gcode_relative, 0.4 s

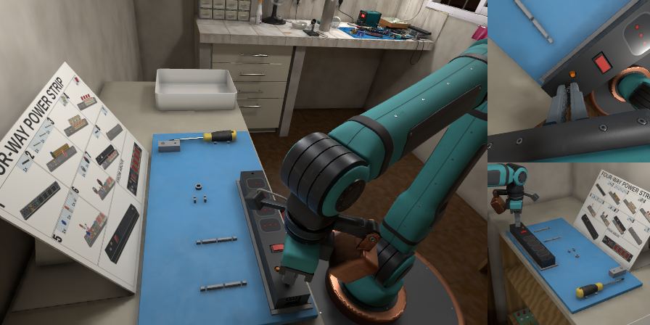R 459 222 67, 0 0 -100, -34 -94 0, 8. Camera 601 490 514, -12 -78 -61, -99 9 9

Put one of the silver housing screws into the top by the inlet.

G91 G1 X0.4 Y-0.2 Z-0.1 A0.0 B0.0 C-47.8 S0.2
